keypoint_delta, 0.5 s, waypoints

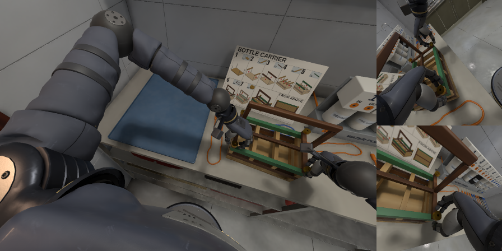R 427 509 165, 0 100 -1, 72 0 70, 29, tips 14 25 124, 24 69 125, 6 69 125, -10 42 60, -22 40 55. L 184 509 270, -1 100 1, -96 -1 27, 31, tips 15 -24 124, 24 -70 126, 6 -70 125, -10 -40 64, -22 -40 57. Base. Head 25 55. Camera 644, 0 82 57, 100 0 0

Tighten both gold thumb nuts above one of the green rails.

R501501500522499481475500517t500500500i500500500m500501500r500498505l501498504 L500500499501501470500500530t499500500i500500500m500499499r500500502l501500502 B500500500 E501499
